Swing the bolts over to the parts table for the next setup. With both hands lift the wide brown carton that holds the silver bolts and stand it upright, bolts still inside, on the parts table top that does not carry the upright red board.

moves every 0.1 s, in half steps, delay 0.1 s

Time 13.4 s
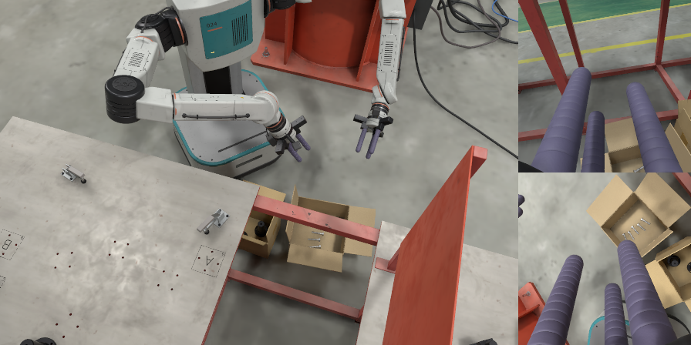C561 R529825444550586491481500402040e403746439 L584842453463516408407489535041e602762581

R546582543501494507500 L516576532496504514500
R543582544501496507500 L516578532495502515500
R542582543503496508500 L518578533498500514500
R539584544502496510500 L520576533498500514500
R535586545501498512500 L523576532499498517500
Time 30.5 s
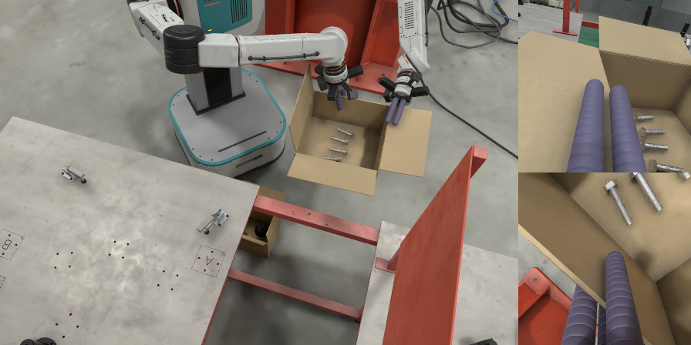C561 R554780462524597493471501404010e442708453 L584763430458502409417459538009e598717575

R471408462499510497500 L458408457497508501500e480456458
R463412461498508499500 L452414456497508501500
R457418460498508499500 L445418457497508501500
R450424460498508499500 L437424456497508501500
R442428458498508499500 L431428455497508501500
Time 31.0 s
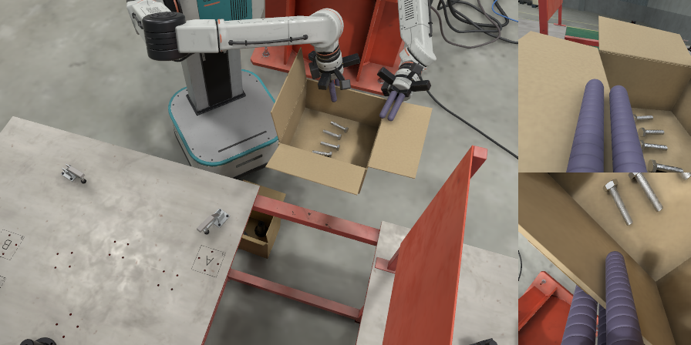C561 R544758451524597491464501407010e430698453 L572741418451502413420460544009e591705565

R435434459498508499500 L423434456497508501500
R431440459498508499500 L421440457497508501500
R426446459498508499500 L416446457497508501500
R423450458498506499500 L414452458497506501500
R420456459500506500500 L409458458497506501500e466484445
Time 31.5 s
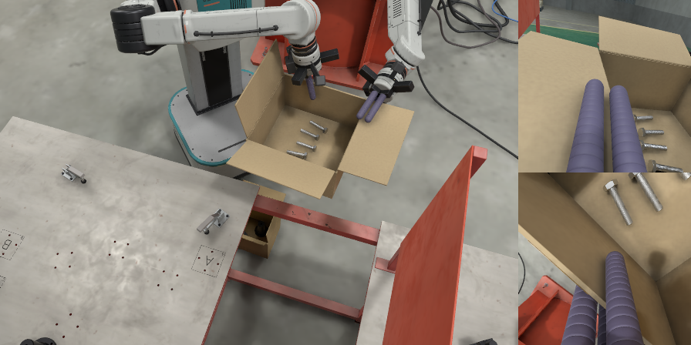C561 R526744440524597489458501409010e412692452 L551727405445502416423460549009e584697553

R417460460499506502500 L407462459497508501500
R413466460497506501500 L402466459497508501500
R412472462498506499500 L403472462
R409476463500506500500 L402478464499506502500
R409478463 L402480464
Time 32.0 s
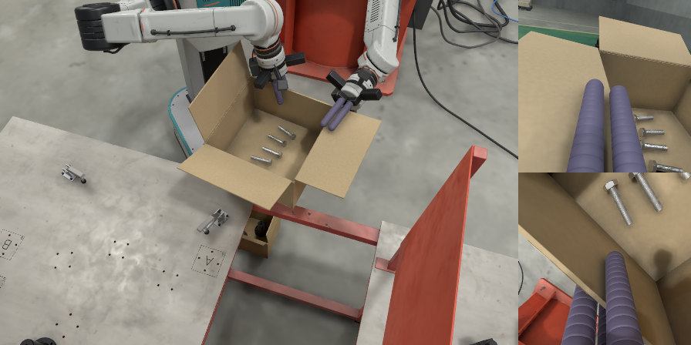C561 R503736429523597489453501412010e392691453 L526719393441503419425460553009e573693540

R408484464497504501500 L401484466497506501500e460504444
R408488464497506501500 L399488467497506503500e456506442
R406490465 L399492467e456510442
R406494465498504499500 L400494469499504502500e458516443
R407498468500504500500 L400498469499504502500e456520442
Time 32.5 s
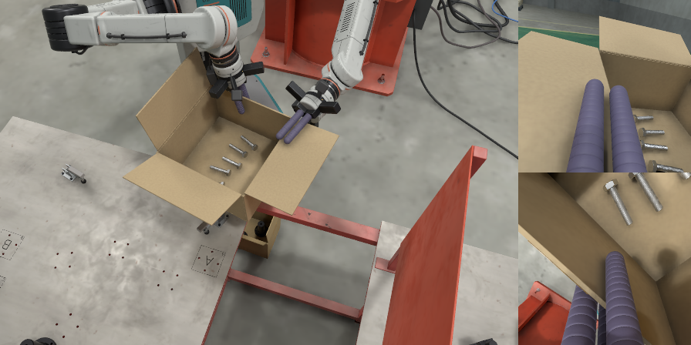C561 R477734419523596488450501414010e371695456 L499717382439503421427460555009e562693526

R407502468 L400502469e452524443
R407506468499504502500 L401506472497504501500
R407510468 L402510473497504501500
R408514471 L402514475498504504500
R408520471499502502500 L403520475498504504500
